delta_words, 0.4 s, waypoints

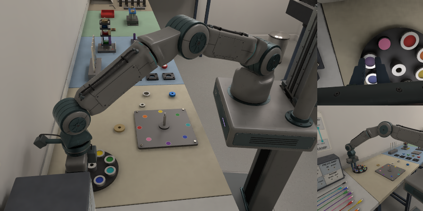R -183 608 482, 0 100 0, -13 0 99, 18. Base. Camera 1490, 3 58 81, 100 -5 0

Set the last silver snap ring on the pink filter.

R right 18 up 45 away 55 cw 6 B500500500
